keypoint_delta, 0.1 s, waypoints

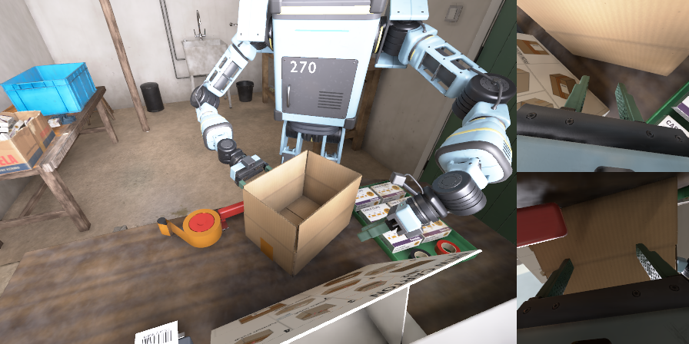R 17 494 591, 66 21 -72, 73 0 68, 100. L 257 483 393, -71 70 9, 54 45 71, 43. Base. Camera 586, -1 59 81, 100 2 0

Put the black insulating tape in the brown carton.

R500500500501501501500501501 L536482495569531524527541496 B500500500
